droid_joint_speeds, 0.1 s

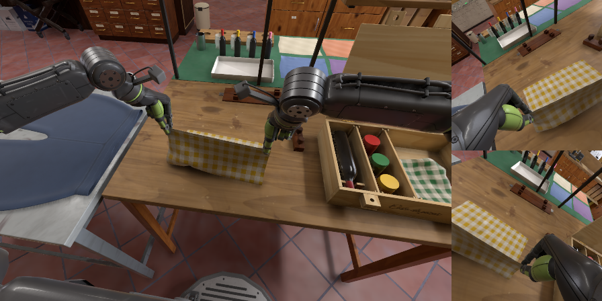R joints 98 30 -96 111 72 -81 93, 454 -48 134, -21 12 -97, 97 -12 -23, 0, tips 13 40 125, 17 52 126, 6 45 63, -10 43 56, -22 41 51. L joints 86 62 -82 106 82 -68 45, 487 235 134, -23 -21 -95, -97 10 22, 0, tips 15 -40 125, 17 -51 126, 7 -45 63, -10 -43 56, -22 -42 51. Torso joints 369. Base. Head 8 50. Camera 99 12 533, 63 9 -77, 14 -99 0

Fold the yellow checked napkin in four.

[-0.09, -0.02, -0.04, -0.24, -0.02, 0.12, -0.20, 1.00, 0.000, 0.000, 0.000, 0.000, 0.000, 0.000, 0.000, 0.000, 0.000, 0.000, 0.000, 0.000, 0.000, 0.000, 0.000, 0.11, -0.15, -0.26, -0.28, 0.09, 0.16, -0.11, 1.00, 0.000, 0.000, 0.000, 0.000, 0.000, 0.000, 0.000, 0.000, 0.000, 0.000, 0.000, 0.000, 0.000, 0.000, 0.000, -0.011, 0.000, 0.000, 0.00, 0.00, 0.00]
